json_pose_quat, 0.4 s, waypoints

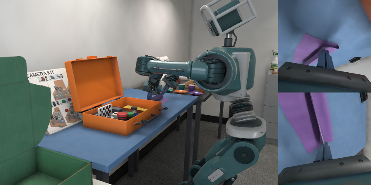R 491 -342 46, 53 6 -85, 85 -3 53, 2. L 504 -123 46, 39 -38 -84, 89 40 23, 2. Base. Camera -136 1273 417, 44 -87 -21, -89 -46 1
{"right": {"position": [0.491, -0.342, 0.046], "rotation": [0.169, 0.685, 0.675, 0.218], "gripper": 0.002}, "left": {"position": [0.504, -0.123, 0.046], "rotation": [0.282, 0.545, 0.788, -0.048], "gripper": 0.002}, "base": [0.000, 0.000, 0.000]}

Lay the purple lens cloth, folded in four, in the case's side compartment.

{"right": {"position": [0.474, -0.343, 0.040], "rotation": [0.184, 0.680, 0.671, 0.229], "gripper": 0.003}, "left": {"position": [0.487, -0.124, 0.041], "rotation": [0.292, 0.546, 0.784, -0.040], "gripper": 0.003}}
